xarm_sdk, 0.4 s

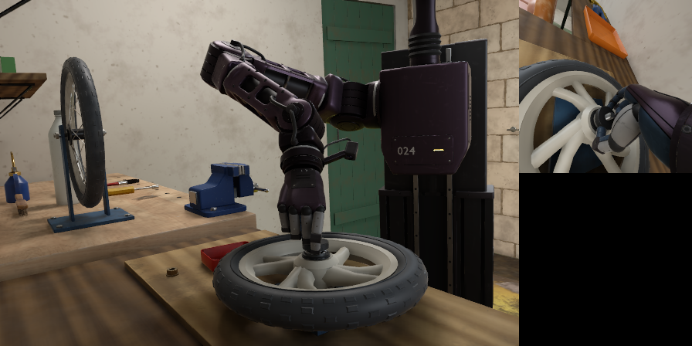R 502 -94 91, -1 0 -100, 93 37 -1, 19, tips 13 18 91, 14 61 92, 5 38 54, -8 35 48, -18 35 43. Base. Camera 1036 119 278, -87 -48 -12, -48 88 -6
arm.set_servo_cartesian([502.2, -94.2, 90.5, -179.4, -0.4, 111.5])
arm.set_gripper_position(197)
arm.move_thumb(12.8, 17.9, 90.5)
arm.move_index(14.1, 60.6, 91.5)
arm.move_middle(5.0, 37.6, 53.8)
arm.move_ring(-8.4, 35.5, 47.5)
arm.move_little(-18.3, 34.8, 43.0)
base.move(0.0, 0.0, 0.0)

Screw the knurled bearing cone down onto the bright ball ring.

arm.set_servo_cartesian([501.5, -94.3, 90.2, -179.6, 0.2, 59.6])
arm.set_gripper_position(36)
arm.move_thumb(13.6, 25.5, 87.7)
arm.move_index(15.2, 51.3, 88.3)
arm.move_middle(5.0, 37.6, 52.8)
arm.move_ring(-8.4, 36.5, 46.5)
arm.move_little(-17.8, 34.1, 43.5)
base.move(0.1, -0.1, 0.0)
